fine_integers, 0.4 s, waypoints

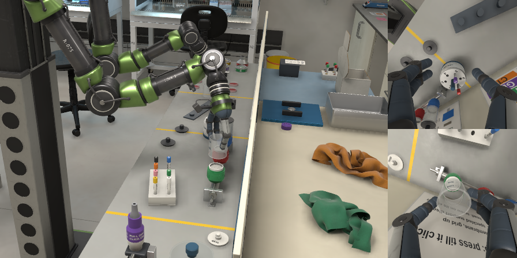R 591 -141 1015, 0 0 -100, -49 87 0, 49, tips 0 -32 145, 12 34 147, -12 34 147. L 458 357 1007, 0 -1 -100, 74 67 -1, 73, tips 0 46 146, 12 -45 147, -12 -45 147. Base. Camera 707 -1334 1622, -14 89 -43, 98 18 3
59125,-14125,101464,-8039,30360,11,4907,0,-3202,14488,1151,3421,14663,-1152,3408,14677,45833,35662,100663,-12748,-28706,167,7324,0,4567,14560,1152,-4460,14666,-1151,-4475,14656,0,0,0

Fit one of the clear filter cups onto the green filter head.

59100,-14139,101475,-8036,30360,8,3449,0,-842,13804,1151,1322,14168,-1151,1311,14183,44319,52509,99673,-9831,-29841,36,7372,0,4596,14559,1151,-4497,14667,-1151,-4444,14653,-15,-6,-3
